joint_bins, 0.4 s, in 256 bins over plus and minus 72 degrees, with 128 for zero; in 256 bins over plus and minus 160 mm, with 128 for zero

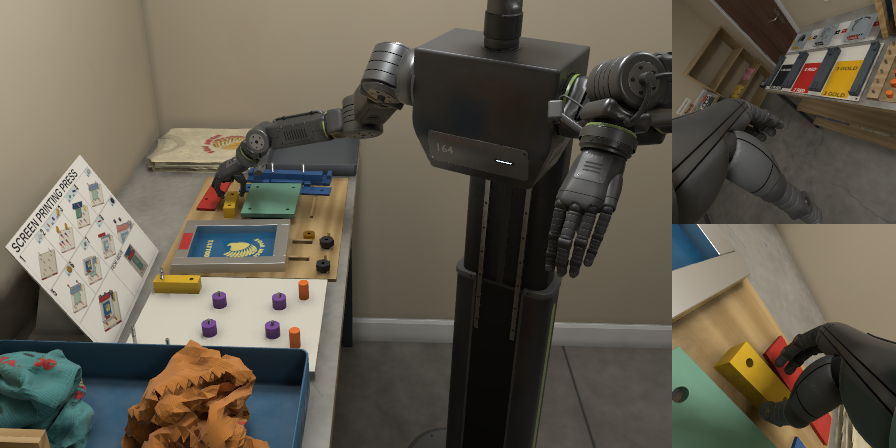R joints -47 30 66 61 59 -34 -27, -41 -758 59, -21 -14 -97, 56 -83 0, 38, tips 12 14 104, 20 64 105, 5 65 105, -9 34 56, -18 33 50. L joints 145 64 -126 113 90 -69 47, 500 284 493, 0 0 -100, -100 0 0, 81, tips 13 10 103, 18 -89 104, 3 -90 105, -11 -90 102, -24 -88 86. Torso joints 901. Base. Camera 1305 494 962, -72 -49 -48, -55 83 -2

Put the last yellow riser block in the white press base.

134 129 125 122 126 133 126 120 128 128 128 128 128 128 128 128 128 128 128 128 128 128 128 128 128 128 128 128 128 128 255 128 128 128 128 128 128 128 128 128 128 128 128 128 128 128 129 128 128 128
